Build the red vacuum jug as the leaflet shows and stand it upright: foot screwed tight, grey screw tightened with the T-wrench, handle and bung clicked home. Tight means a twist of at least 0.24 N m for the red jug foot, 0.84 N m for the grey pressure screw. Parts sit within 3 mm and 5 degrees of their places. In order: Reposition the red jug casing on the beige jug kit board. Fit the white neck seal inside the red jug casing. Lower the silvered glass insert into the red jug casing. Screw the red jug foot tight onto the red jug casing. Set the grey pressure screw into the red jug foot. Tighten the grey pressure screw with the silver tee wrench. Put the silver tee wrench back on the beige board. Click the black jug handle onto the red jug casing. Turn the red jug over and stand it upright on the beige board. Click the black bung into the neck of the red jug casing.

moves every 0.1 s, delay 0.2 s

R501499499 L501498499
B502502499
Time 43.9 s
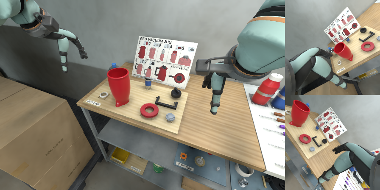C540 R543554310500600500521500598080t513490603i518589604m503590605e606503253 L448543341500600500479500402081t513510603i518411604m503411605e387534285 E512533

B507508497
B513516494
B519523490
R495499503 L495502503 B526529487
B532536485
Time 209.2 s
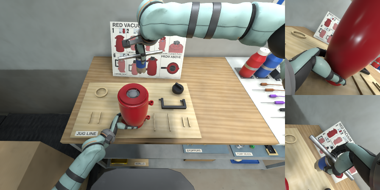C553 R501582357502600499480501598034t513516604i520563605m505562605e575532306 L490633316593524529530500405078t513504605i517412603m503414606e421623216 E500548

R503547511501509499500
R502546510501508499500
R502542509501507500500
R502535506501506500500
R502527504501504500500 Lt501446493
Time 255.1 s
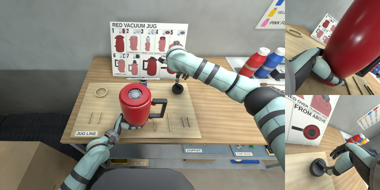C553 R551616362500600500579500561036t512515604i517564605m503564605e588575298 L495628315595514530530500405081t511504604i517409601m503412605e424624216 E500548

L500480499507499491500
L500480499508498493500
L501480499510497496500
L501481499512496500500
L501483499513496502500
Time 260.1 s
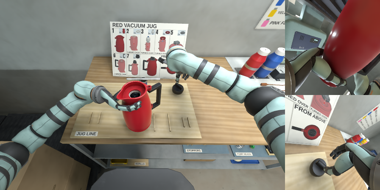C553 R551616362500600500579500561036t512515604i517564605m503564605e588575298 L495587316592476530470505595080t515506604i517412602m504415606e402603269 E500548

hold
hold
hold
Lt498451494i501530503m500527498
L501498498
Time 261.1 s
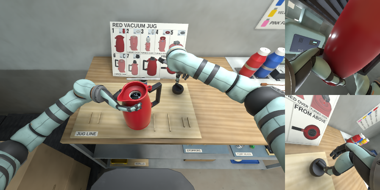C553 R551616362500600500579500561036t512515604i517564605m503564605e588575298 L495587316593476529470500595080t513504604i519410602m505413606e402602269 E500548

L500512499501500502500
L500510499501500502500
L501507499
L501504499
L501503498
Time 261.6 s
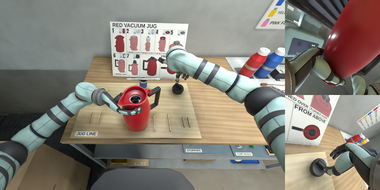C553 R551616362500600500579500561036t512515604i517564605m503564605e588575298 L495593316593478529470498595080t512504604i519410602m505413606e402603269 E500548

L500503498
L500501499t501452494i499530503m498528498
hold
hold
R500499498 L500500499t501463499i500523504m499521500
R500498497 Lt500487501i500508502m500507500
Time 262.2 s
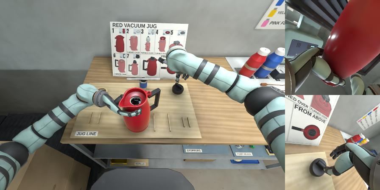C553 R551616362500600500579500561036t512515604i517564605m503564605e588575298 L495596316593479529470498595080t512504604i518410602m504413606e402603268 E500548

R500498497 L501499498t500501500i501499500m501499500
Lt501501500i501498499m501498499
Lt501501501i501498499m500497499
Lt501501500i501498498
Lt501504499i500493496m500494497
R501498498 L499498498t501512495i500484490m500488493
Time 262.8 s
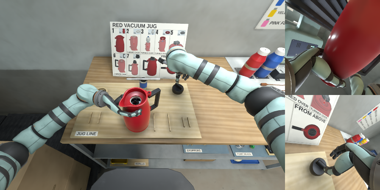C553 R550616362500600500579500561036t512515604i517564605m503564605e589575298 L495596316593479529470498595081t511508603i518407601m504411606e402603268 E500548

L490499495t504517490
L480500493t500511493i500492495m499494496
L474501491t498503497i500499500m499498498
L472500490t499498500i500502502
L470499490i500504503
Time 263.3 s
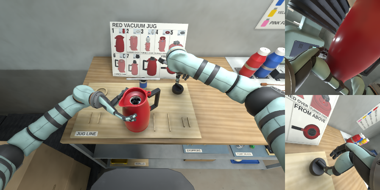C553 R551616362500600500579500561036t512515604i517564605m503564605e589575298 L489596314593479529470497595081t513525595i518391591m504399599e397602264 E500548

L470498490i500504503
L467496491i500504503
L466494491i500504503
L472494492
L480495494
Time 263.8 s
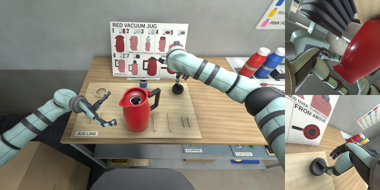C553 R551616362500600500579500561036t512515604i517564605m503564605e589575298 L471596309593479529470497595081t513522596i518397595m503399598e386596255 E500548

L490496496
hold
hold
hold
hold
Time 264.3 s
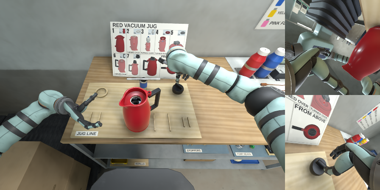C553 R551616362500600500579500561036t512515604i517564605m503564605e589575298 L463594307593479529470497595081t513522596i518399597m503399598e383594252 E500548

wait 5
R501499499
hold
hold
R501506499
R501513499
R501515499
R501516499
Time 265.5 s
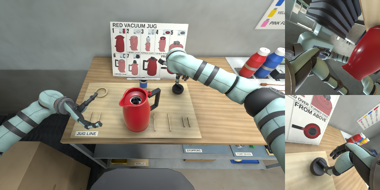C553 R551618362500600500579500561036t512515604i517564605m503564605e589575298 L463594307593478529470497595081t513522596i518399597m503399598e383594253 E500548

R501516498
R500513498
R500507499
hold
hold
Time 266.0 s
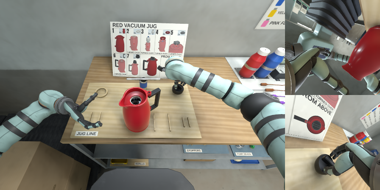C553 R551627362501600500579500561036t512515604i517564605m503564605e588580297 L463594307593479529470497595081t513522596i518399597m503399598e383594253 E500548

hold
Rt500505501i500496501m500495500
hold
Ri500496500m500495500
Rt500505500i500493500m500495500
Rt500506500m500495500
Rt500506500i500494500m500495500
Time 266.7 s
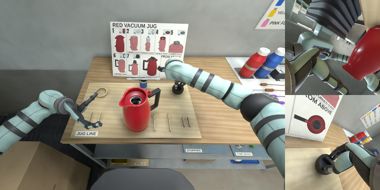C553 R551627362500600500579500561027t512519605i517560606m503559605e588580296 L463594307593478529470497595081t513522596i518399597m503399598e383594253 E500548

Rt500505500i500493500m500495500
Rt500506500i500494500m500495500
Rt500506500i500493500m500495500
Rt500502500i500493500m500495500
R501499499t500504499i500497499m500499500
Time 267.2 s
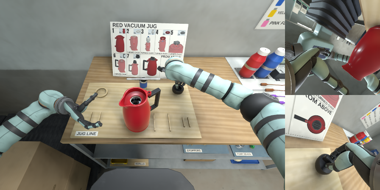C553 R551627362500600500579500561011t513527605i517550606m503551605e588580296 L463594307593478529470497595081t513522596i518399597m503399598e383594253 E500548

Rt502517494i499490495m500496497
Rt503529487i499483491m501493496
Rt505535481i499478487m501490494
Rt505533483
Ri501476488m500489495
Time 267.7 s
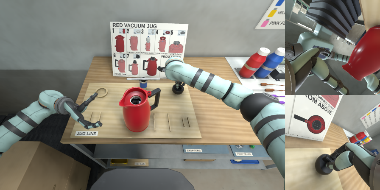C553 R551627362500600500579500561006t512529605i516548606m503549605e588580296 L463594307593478529470497595081t513522596i518399597m503399598e383594253 E500548

hold
hold
R500487499
R500476498500499500500
R498469496500497500500
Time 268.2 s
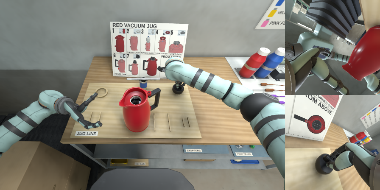C553 R551627362500600500579500561006t513530605i517548606m502548605e588580296 L463594307593478529470497595081t513522596i518399597m503399598e383594253 E500548

R494465493500494500500
R491458491500491500500
R488453489500489500500
R487451487500488500500
R486451486500488500500e505466507
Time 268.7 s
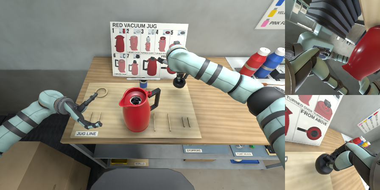C553 R548610360500600501573499568006t513530605i517548606m502548605e591573298 L463594307593478529470497595081t513522596i518399597m503399598e383594252 E500548

R484453485500486500500e505461507
R481455483499484500500e502468505
R479462481499483500500
R478469480500482500500
R478476479500482500500
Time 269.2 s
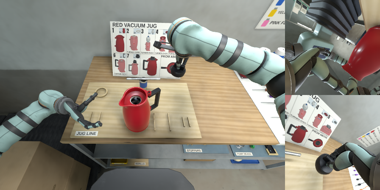C553 R538582351500600501550499587006t513530605i517548606m502548605e593554301 L463594307593478529470497595081t513522596i518399597m503399598e383594252 E500548

R478481479500482500500
R477486479500481500500e492505503
R476490479499482501500
R477493479499482501500
R477495479500482500500
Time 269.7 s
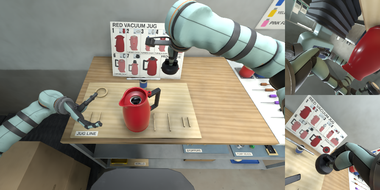C553 R526573341501600502520498598006t513530605i517548606m502548605e591552302 L463594307593478529470497595081t513522596i518399597m503399598e383594253 E500548

R477497479501482500500t503532483
R477498479500482500500e486516504
R477498479500482500500e484518503
R477499478500482500500
R477499478500482501500
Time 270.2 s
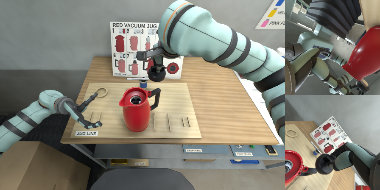C553 R513571330500600502486498599006t512530605i517548606m502548605e585557304 L463594307593478529470497595081t513522596i518399597m503399598e383594253 E500548

R478499479500482501500
R479498481500483500500
R482500482500485500500e482514501
R487505486500489500500e486518499
R493509492500494500500
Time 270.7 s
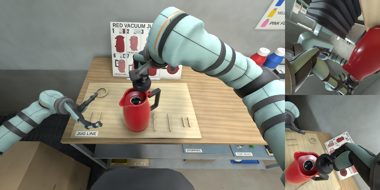C553 R499571319499600503451497587006t512530604i517548606m502548605e574565306 L463595307593478529470497595081t513522596i518399597m503399598e383594253 E500548

R497505496500497501500
hold
hold
hold
hold
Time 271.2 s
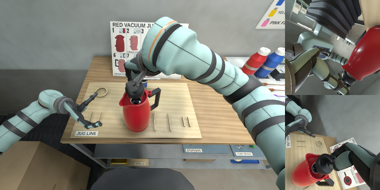C553 R495574316498600502443497582006t512530604i517548606m502548605e572569305 L464594307593478529470497595081t513522596i518399597m503399598e383594253 E500548

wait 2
R502506498501499499500
R502513498501499498500
R501514498501499499500 L501499499
R501513499
R501511499e498516494
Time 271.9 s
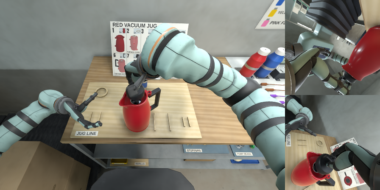C553 R496577316500600503443497582006t512530604i517548606m502548605e572572304 L464594307593478529470497595081t513522596i518399597m503399598e383594253 E500548

R501509499e498513494
R501507499e499510495
R501506498e499508496
R501505498e500507497
R501504499e500506497
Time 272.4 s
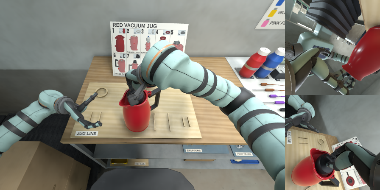C553 R496584316500600504442497581006t512530604i517548606m502548605e572580301 L463594307593478529470497595081t513522596i518399597m503399598e384594253 E500548

R501507499e500508496
R501508499e500509496
Rt505532483i499477488e500508496
hold
hold
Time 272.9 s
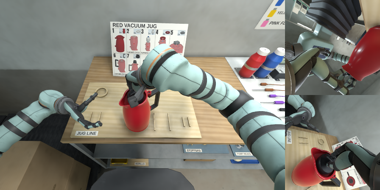C553 R495585316500600504442496582005t512530604i517548606m502549605e572581301 L463594307593478529470497595081t513522596i518399597m503399598e383594253 E500548

hold
R501506499500500499500
R501504499
R501502499
R502500498
R502498498
